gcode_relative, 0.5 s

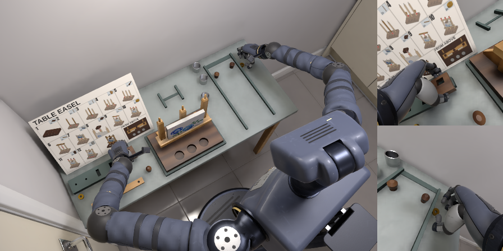R 592 -479 31, 4 17 -98, 98 -21 0, 19, tips 16 23 106, 17 71 107, 6 44 74, -10 40 66, -21 39 59. L 588 221 55, -3 -14 -99, -98 21 0, 46, tips 15 -16 124, 23 -77 125, 6 -77 125, -10 -41 58, -21 -40 53. Base. Camera 105 339 1405, 28 -27 -92, -67 -74 1

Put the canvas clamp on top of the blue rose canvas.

T1 G91 G1 X0.0 Y0.0 Z0.0 A0.0 B0.0 C0.0 S19.1
T2 G91 G1 X-26.2 Y-13.7 Z95.9 A-1.5 B-1.2 C1.2 S31.0
T2 M100 (ring) -0.9 -1.4 -1.1
T2 M100 (little) -0.4 -0.9 -1.8
